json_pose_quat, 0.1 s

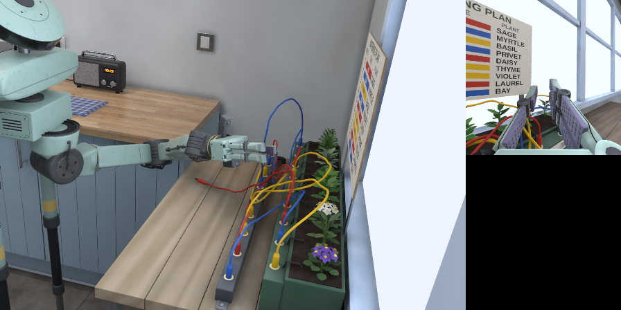R 812 -109 241, 75 -59 29, -62 -79 1, 21. Base. Camera 849 -1045 628, -11 91 -40, 98 16 10
{"arm": {"position": [0.812, -0.109, 0.241], "rotation": [0.266, 0.563, -0.191, 0.759], "gripper": 0.021}, "base": [0.000, 0.000, 0.000]}

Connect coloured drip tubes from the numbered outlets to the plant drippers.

{"arm": {"position": [0.786, -0.079, 0.243], "rotation": [0.413, 0.531, -0.210, 0.710]}}
